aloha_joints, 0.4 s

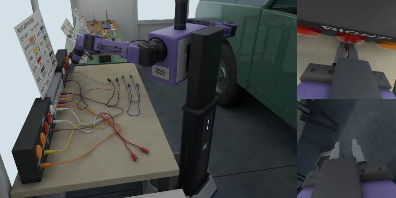R joints 94 110 93 136 -72 -87 53, 397 -411 119, 43 0 -90, -1 -100 -1, 30. L joints 97 23 67 59 -78 -89 117, 699 253 46, 31 37 -87, 77 -64 0, 12. Torso joints 712. Base. Camera -648 1110 626, 56 -69 -46, -78 -63 0
[1.685, 0.393, 1.177, 1.027, -1.355, -1.557, 2.040, 0.13, 1.641, 1.921, 1.617, 2.369, -1.260, -1.512, 0.919, 0.32, 0.712, 0.000, 0.000, 0.000]

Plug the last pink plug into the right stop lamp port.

[1.673, 0.384, 1.175, 0.974, -1.375, -1.530, 1.998, 0.00, 1.639, 1.908, 1.618, 2.364, -1.263, -1.516, 0.929, 0.32, 0.712, 0.000, 0.000, 0.000]
